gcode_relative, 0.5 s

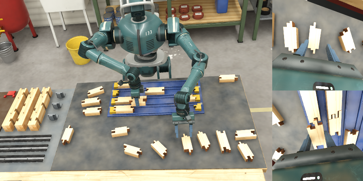R 458 -10 90, 0 0 -100, -100 -4 0, 43. L 696 249 70, 39 1 -92, 6 -100 1, 59. Base. Camera 1688 226 1332, -72 -14 -68, -8 99 -12

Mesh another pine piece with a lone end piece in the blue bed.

T1 G91 G1 X0.7 Y3.5 Z-20.5 A0.1 B-0.4 C-0.5 S33.8
T2 G91 G1 X11.6 Y16.0 Z-10.2 A0.2 B-0.8 C3.8 S59.2
